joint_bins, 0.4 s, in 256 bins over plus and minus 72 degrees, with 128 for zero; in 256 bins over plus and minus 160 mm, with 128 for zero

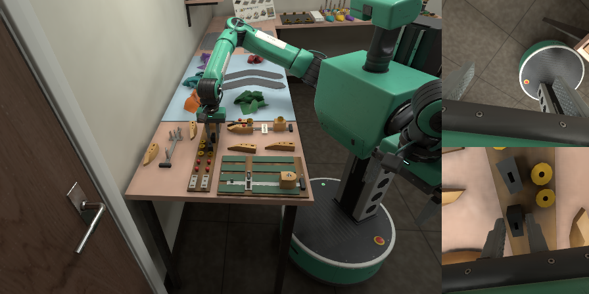R joints 121 42 -124 104 -70 74 -10, 575 -232 859, 0 0 -100, 89 -46 0, 28. L joints 149 74 -114 117 120 -112 46, 398 399 1058, 0 0 -100, 0 -100 0, 110. Torso joints 454. Base. Camera 828 599 1492, -25 -74 -63, -93 37 -7

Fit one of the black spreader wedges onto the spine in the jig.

128 128 128 128 129 129 128 0 128 128 128 128 128 128 128 255 128 128 128 128
